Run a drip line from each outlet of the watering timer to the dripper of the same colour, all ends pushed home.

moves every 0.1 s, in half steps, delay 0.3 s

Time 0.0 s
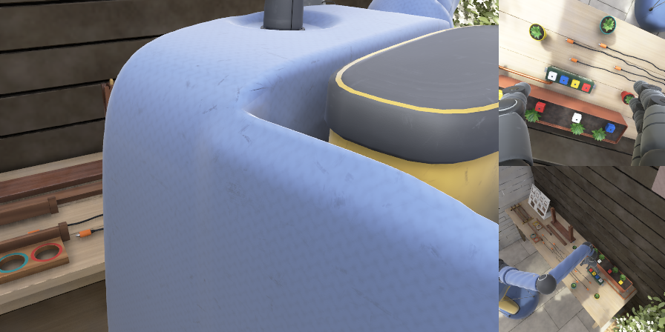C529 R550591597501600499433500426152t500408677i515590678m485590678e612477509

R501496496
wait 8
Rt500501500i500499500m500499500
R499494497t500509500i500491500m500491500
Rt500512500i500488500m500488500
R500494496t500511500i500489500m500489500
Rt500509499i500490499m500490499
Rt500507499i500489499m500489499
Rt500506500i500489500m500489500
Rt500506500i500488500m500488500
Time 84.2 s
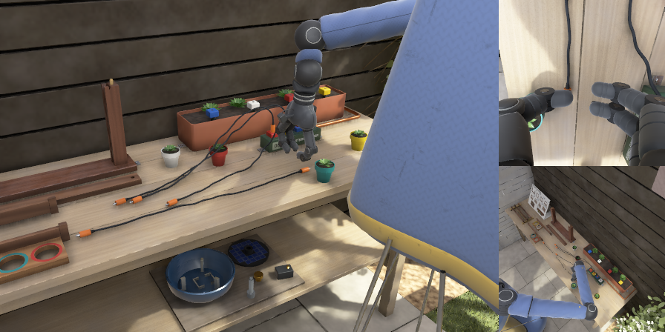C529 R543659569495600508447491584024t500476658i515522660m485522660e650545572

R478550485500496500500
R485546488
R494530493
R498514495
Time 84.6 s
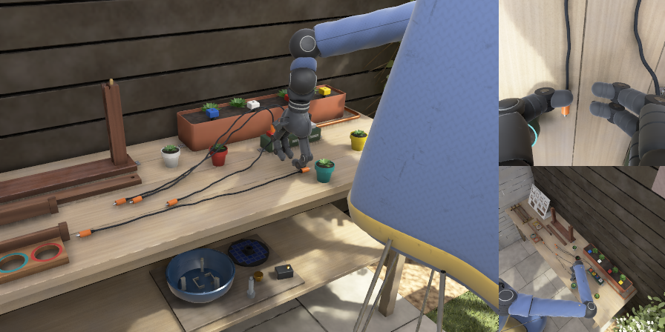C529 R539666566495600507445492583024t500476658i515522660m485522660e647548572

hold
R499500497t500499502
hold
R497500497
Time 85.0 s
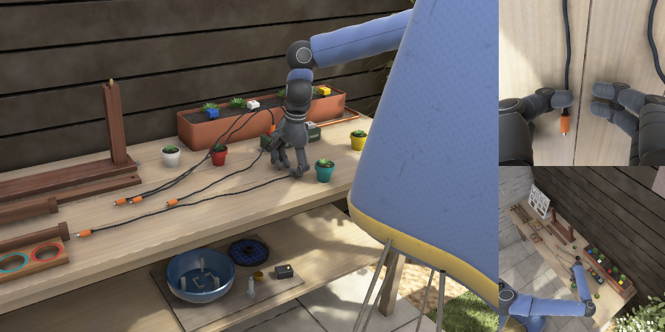C529 R538672565495600507445492583023t500477657i515522660m485522660e644552571

R483500493
R470498488t500499503
R466498487
R468498488t500498503
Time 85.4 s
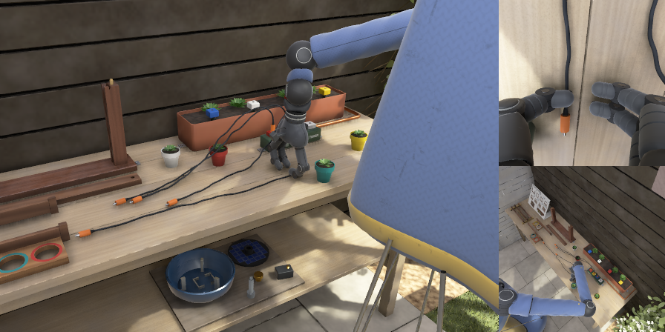C529 R536672565495600507444492583022t500477657i515522660m485522660e643553571

R480500490
hold
R500500496
Rt500497502
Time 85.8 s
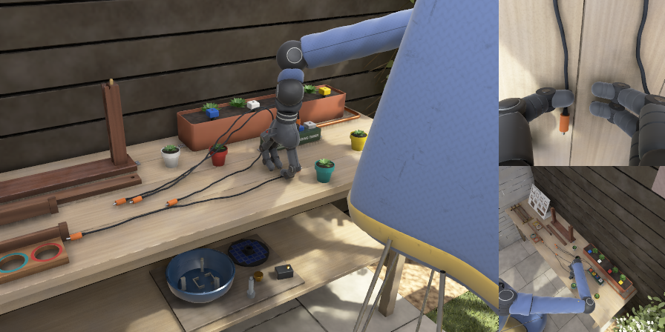C529 R531672563495600507444492583022t500478659i515522660m485522660e638554571

hold
R499494497500500500500
R501478498
R505460498498500499500
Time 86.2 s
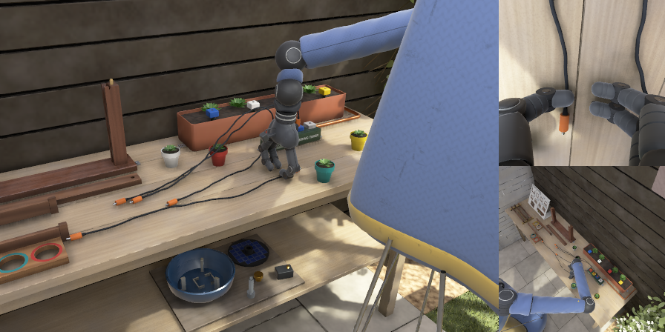C529 R530672563495600507445492583022t500478659i515522660m485522660e637554571

R519432501497502497500t500500499
R534416507495502496500t500501498e528454511
R556442511493502495500t500502498e540434513
R571478517494502493500e542428512
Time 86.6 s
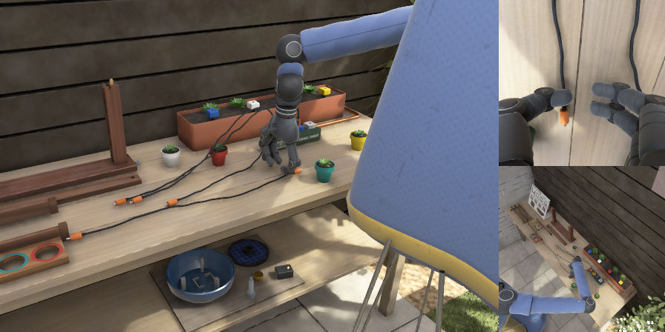C529 R531666563496600505444493583025t500475660i515522660m485522660e638553572

R553510512493502495500e528462505
R524526505
R508522501
hold
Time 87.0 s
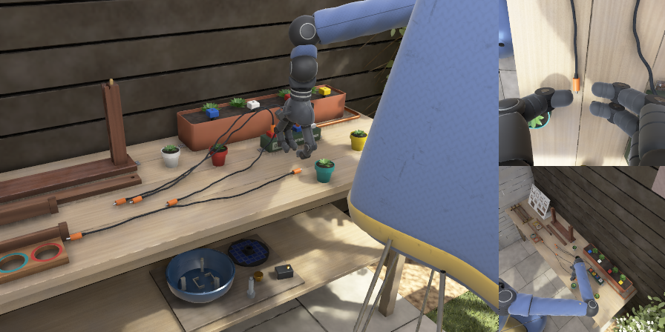C529 R544657566499600502446498584023t500477658i515522660m485522660e646540574

hold
hold
R495508490
R489522485501500498500
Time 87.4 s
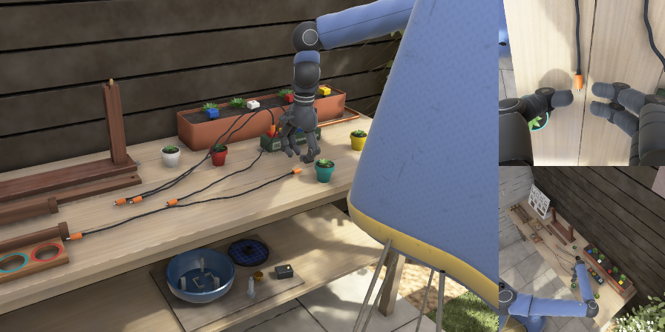C529 R545661567499600500446500584023t500477658i515522660m485522660e647539574

R486538482
R486546482
R491540486500498500500
R494528493
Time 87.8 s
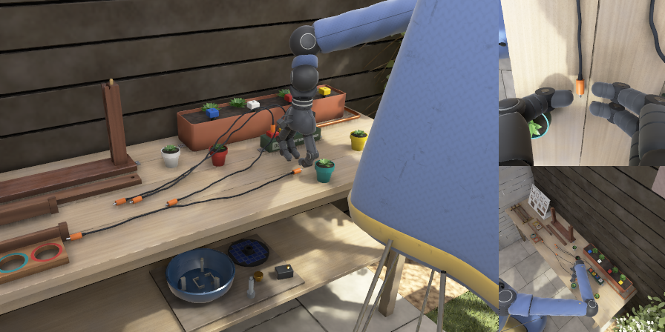C529 R543666565500600500446500584023t500477658i515522660m485522660e644543574

R500514496
hold
hold
hold
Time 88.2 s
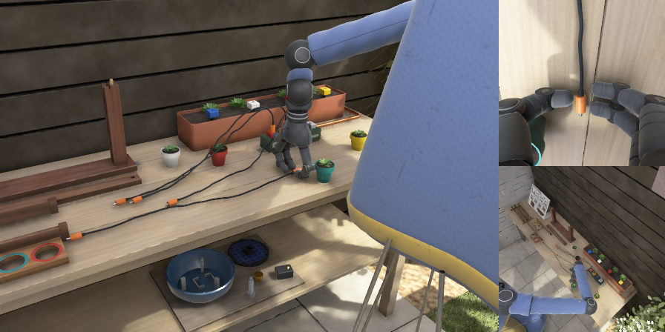C529 R542673563501600500445500584023t500477658i515522660m485522660e641546573

R499498497t500503500i500496500m500496500
Rt500504500i500495500
R499500497m500496500
Rt500503500i500495500m500496500
Rt500503501i500496501m500496501
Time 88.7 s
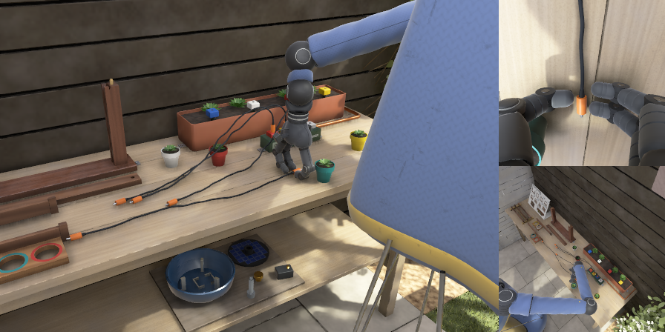C529 R542673563500600500445500584020t500478658i515521660m485521660e641547573

Ri500496501m500496501
Rt500498500i500495500m500501500
Ri500495500m500501500
Ri500495500
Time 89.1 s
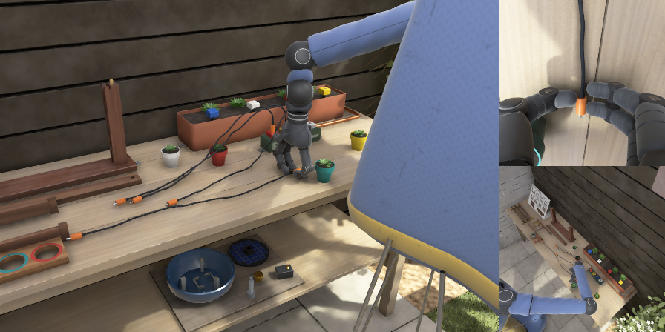C529 R542673563500600500445500584011t500482658i515515660m485516660e641547573

Ri500495500
hold
Rt500500501i500495501
hold
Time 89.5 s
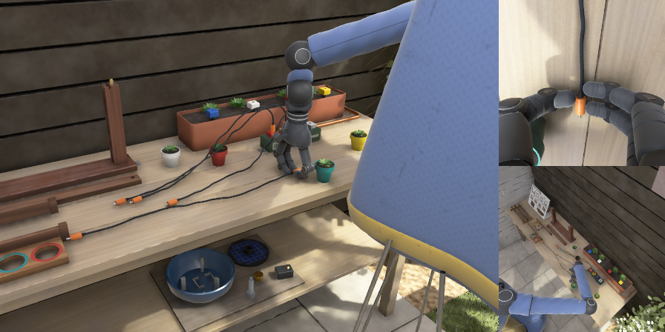C529 R542673563500600500445500584011t500480658i515510660m485516660e641547573

Ri500495500
Rt500505498i500498498m500497499
Rt500512494i500492495m500491496
Rt500519490i500487492m500485493
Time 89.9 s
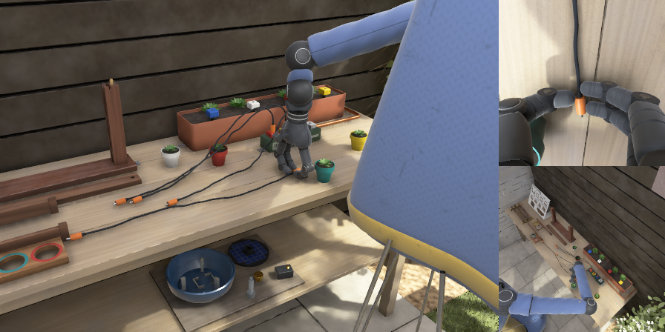C529 R542673563500600500445500584010t500479659i515506660m485517660e641547573

Rt500519489i500485491m500484492
R501498496
R501492496t500518490m500484492
R501482498
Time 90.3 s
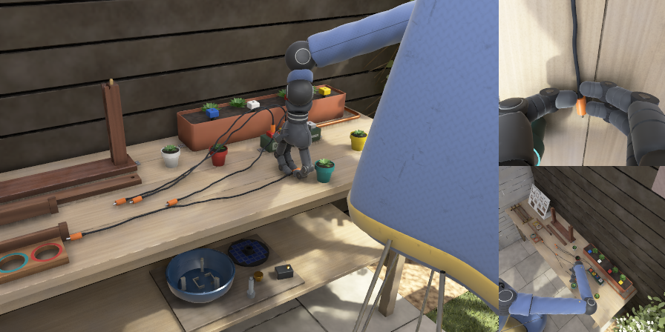C529 R542673563500600500445500584006t500483657i515506660m485516659e641547573

R501468498t500515491i500486492m500486493
R501458498t500513493i500488493m500488494e502478505
R501456498
R499458497
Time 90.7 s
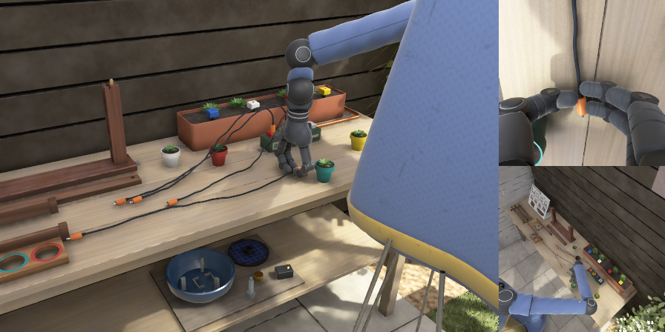C529 R542671563500600500445500584005t500484658i515506660m485516660e642546573

R501474496
hold
hold
hold
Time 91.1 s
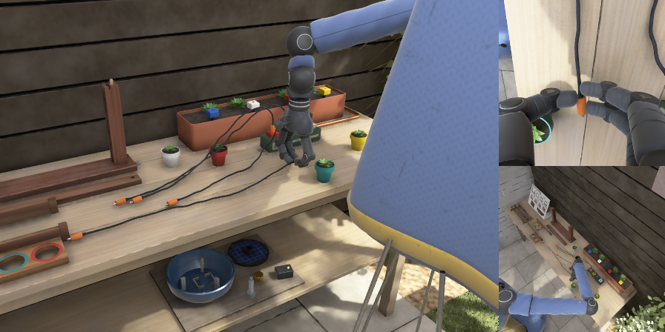C529 R542663563500600500445500584005t500484658i515506660m485516660e643542574

hold
R499476497
R500450500500502500500
R503422503498508506500
R506404507497512512500
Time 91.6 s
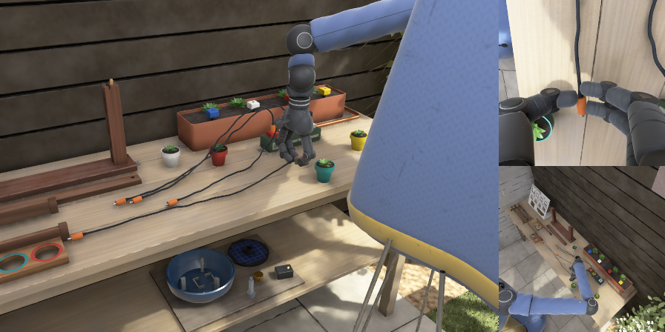C529 R542662563500600500445500584005t500484658i515506660m485516660e643541574

R510402519495512524500t500514492i500487492m500487493e594450490
R512408528491514535500t500516491i500485491m500485492
R517416539488516542500t500518489i500484490m500483491
R518436552488514547500i500483490
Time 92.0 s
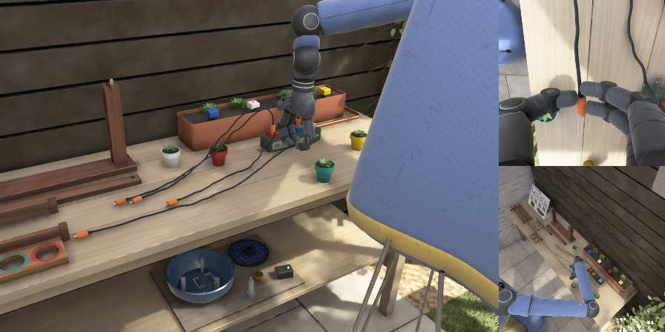C529 R542647564496600500450498586005t500484658i515506660m485516660e650535574

R519454566487514551500t500519489
R522462571484514552500
R524472580483516555500
R527484586480516561500
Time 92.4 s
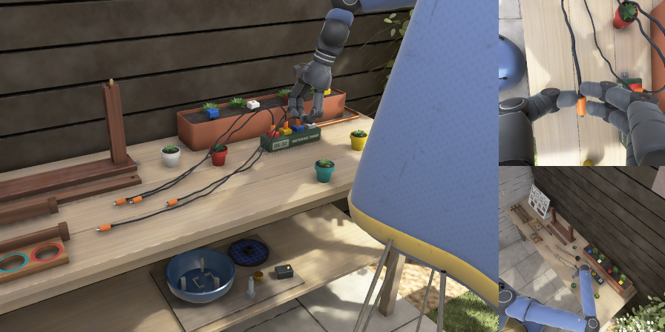C529 R545629574463593494463491592005t500484658i515506660m485516660e685523564

R528492588480514561500
R528498586482512557500
R526504581483512554500
R524510576482510551500
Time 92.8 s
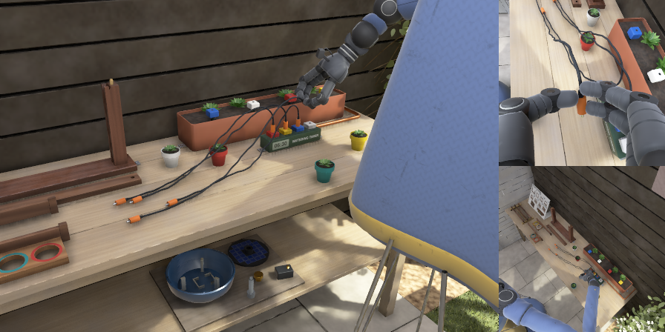C529 R548624589432573490476491597005t500484658i515506661m485516660e700518556

R519512557487508540500
R515512534492506525500
R510510519495504517500
R506510517497502514500
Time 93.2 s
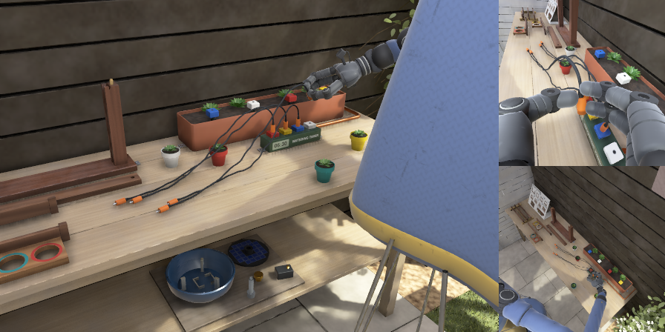C529 R553624608409540488486498599005t500484658i515506661m485516660e701522554

R505512519495502513500e472532512
R505512519495502513500e472536511
R505508521497502514500
R506510517496502511500t500517490i500484491m500484492
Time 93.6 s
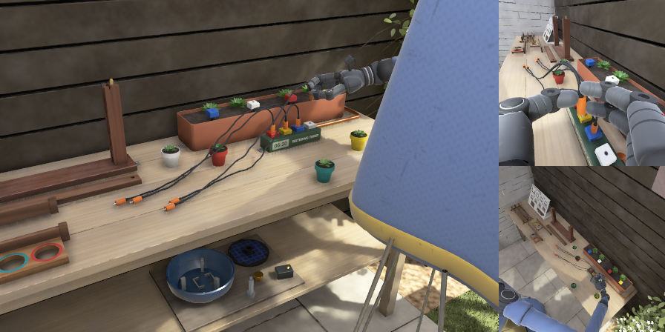C529 R556626614404526489489500599005t500484658i515506661m485516660e698528555

R506506517496502511500t500515491i500486491m500486492
R502508516495502513500t500514492i500487492m500487493e480558496
R503510519495502513500t500516491i500486491m500485492e485570490
R506522517496502511500t500515492m500486493e484578485
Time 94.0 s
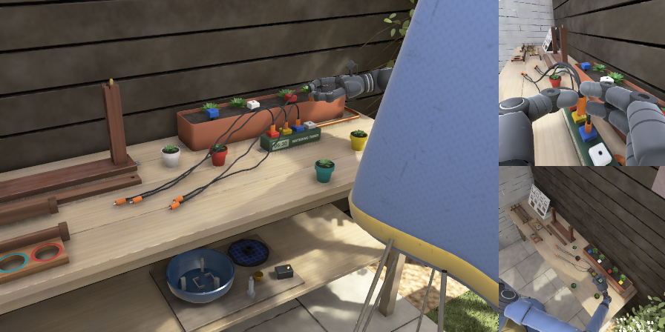C529 R557629620402516489490503599005t500484658i515506661m485516661e693537557

R506530517498502510500i500487492e481584482
R504534517498502510500t500516491i500486491m500485492e475586482
R504534517496502509500t500514492i500487492m500487493e474588479
R502536516496502509500m500486493e470586478
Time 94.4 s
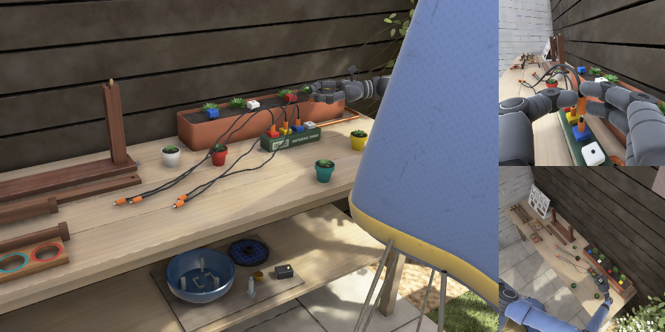C529 R558633624401507489490506599005t500484658i515506661m485516661e690551554

R503538510m500487493e474572479
R501532503t500515492m500486493
R501516498
Rt500514492m500487493
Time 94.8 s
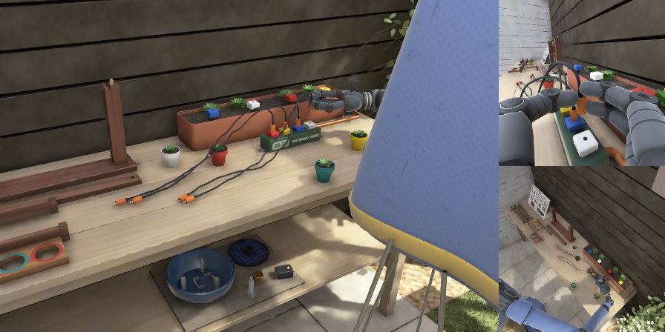C529 R559642628400501490490507599005t500484658i515506661m485516661e685566550

hold
hold
hold
hold
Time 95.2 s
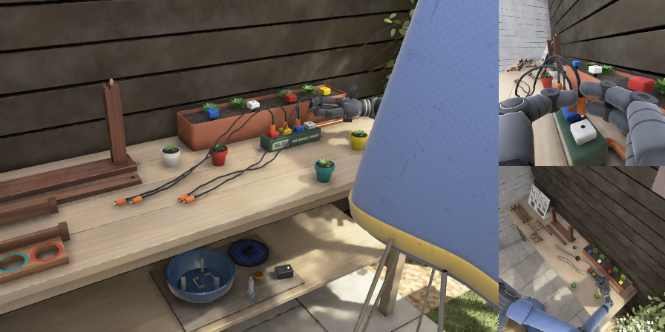C529 R559645629400500490490507599005t500484658i515506661m485516661e685568550

hold
R500494500
hold
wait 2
R500508496496500500500
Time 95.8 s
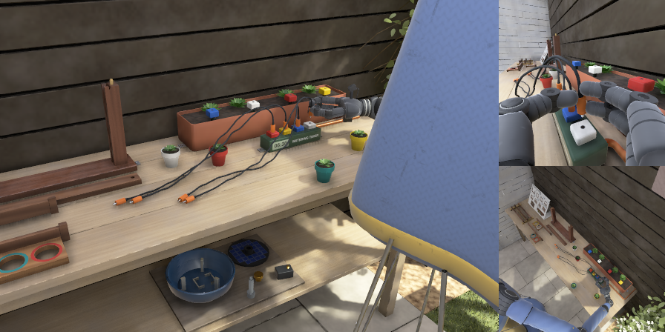C529 R559645629400500491491507599005t500484658i515506661m485516661e684568550

R501518496489502500500
R501520498e486538486
R499512497e487532489
R500510496e488526491
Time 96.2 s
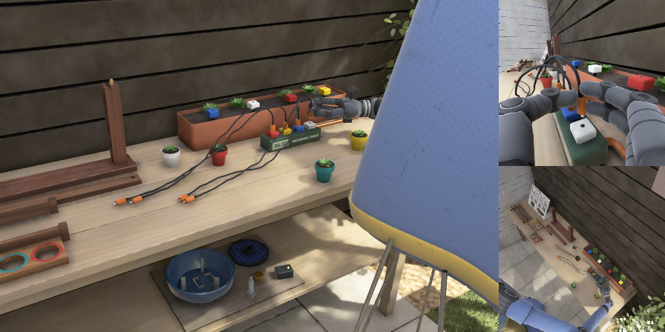C529 R559647629400500491491510599005t500484658i515506661m485516661e684569550

R501506498e487522495
Re488518497
hold
hold
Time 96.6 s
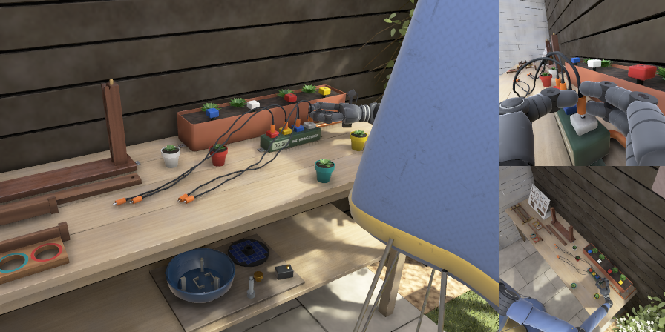C529 R559651629400499491491512599005t500484658i515506661m485516661e683574547

R500504496
R500510496t500516491i500486491m500485492
R502516494t500518489i500484490m500483491e486526492
R502520494499500497500t500520488i500483489m500482490e488526491
R502522494e490520492
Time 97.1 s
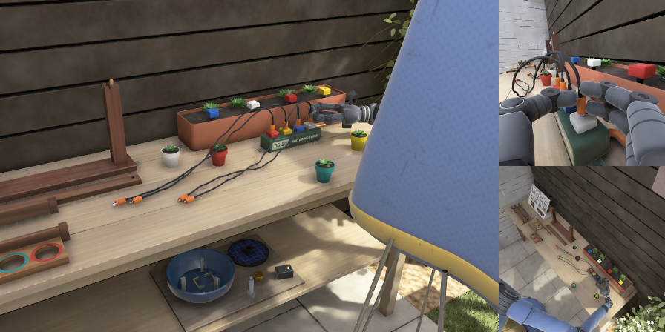C529 R559651629400500491491512599005t500483658i515506661m485516661e682575547

R503522493500500496500e491518494
R503524493
hold
hold
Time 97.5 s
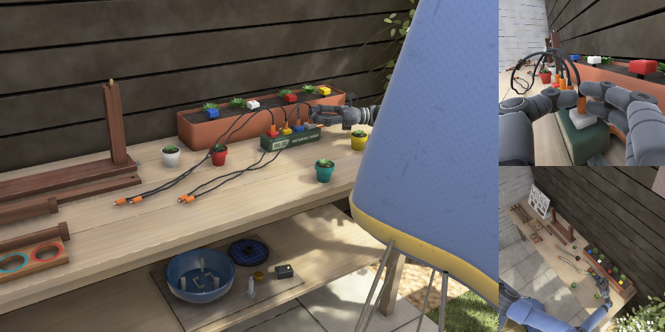C529 R559653629400500491491511599005t500484658i515506661m485516661e682576546

R502508494495500502500t500517489i500485490m500484491
R501496498494500504500t500508495i500497495m500493495
R499494497t500497499i500511498m500503498e498520489
R501494496t500493500i500513499m500506499e498518489
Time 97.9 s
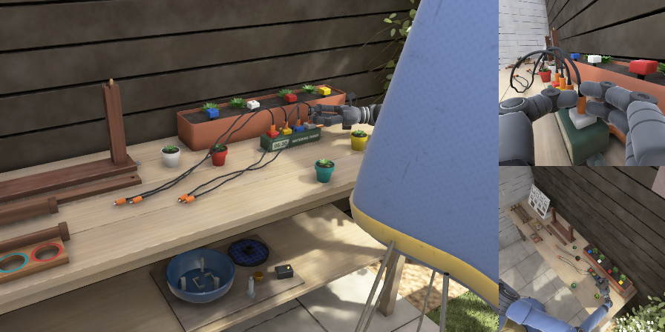C529 R559653629400502491491510599004t500484658i515506661m485515661e682576546

Rt500492501i500516500m500507499e495516492
R505494498i500510501m500507500
R513496499t500498500i500504500m500506500
R523494501
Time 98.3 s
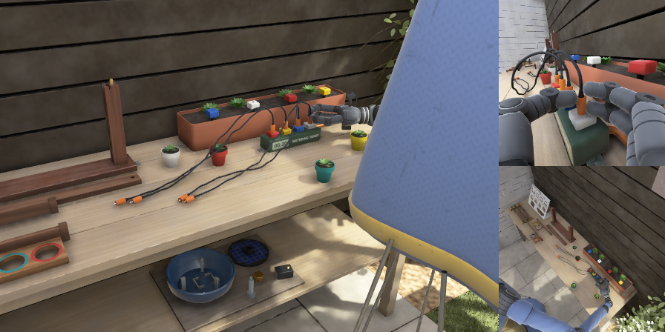C529 R559652629400500491491512599015t500480658i515516659m485518660e684578544

R536492501t500501500i500499500e508508490
R540490501m500499500e511510487
R528492500m500498500
Rm500497500
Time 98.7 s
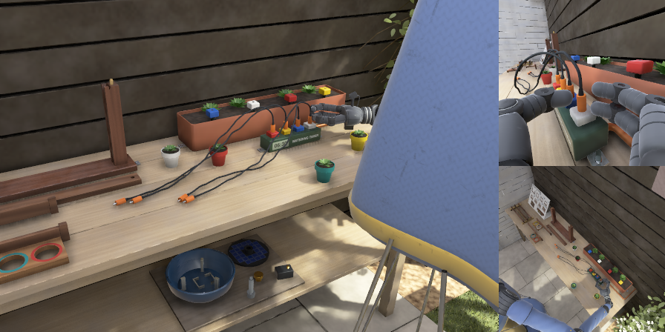C529 R562652629400500491491513599025t500476658i515522660m485524660e685577544

R499496497
hold
hold
hold
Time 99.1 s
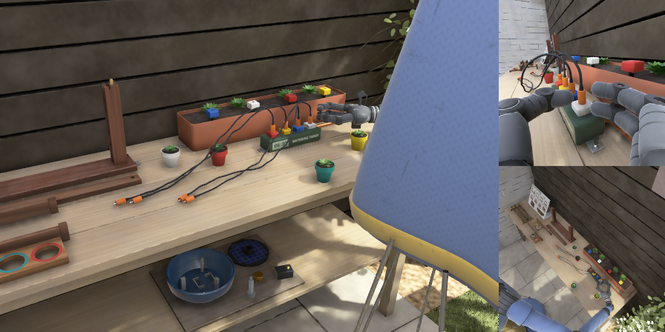C529 R568651630400500491491513599023t500477659i515522660m485523660e688577542

R501496496
R502496494
R501496496
hold
hold
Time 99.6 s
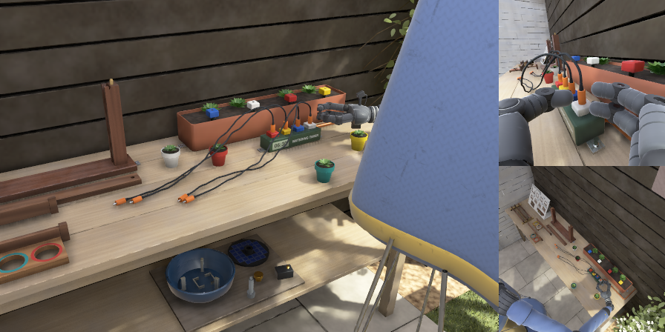C529 R568651630400500491491513599023t500477659i515522660m485522660e688577542

hold
R516482498
R527466496
R524440482
R507422460503498497500
